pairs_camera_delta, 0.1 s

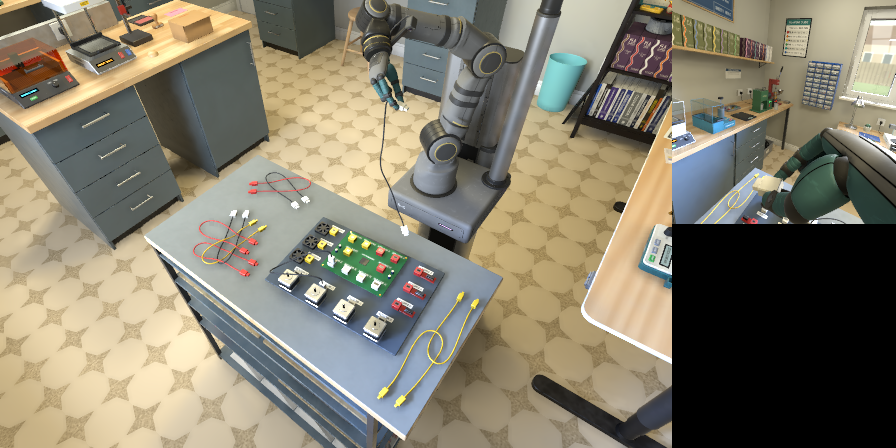R 133 -260 872, 52 82 24, -52 53 -67, 5, tips 13 27 104, 13 51 105, 6 37 52. Base. Camera 1758, -5 -68 -73

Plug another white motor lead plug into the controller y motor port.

position x=-19 y=-15 z=+18 rotation rx=-2.1 ry=+3.6 rz=+3.9 grip=-5 thumb thumb_x=+2 thumb_y=+19 thumb_z=-7 index index_x=+3 index_y=-19 index_z=-8 middle middle_x=+0 middle_y=+0 middle_z=+0
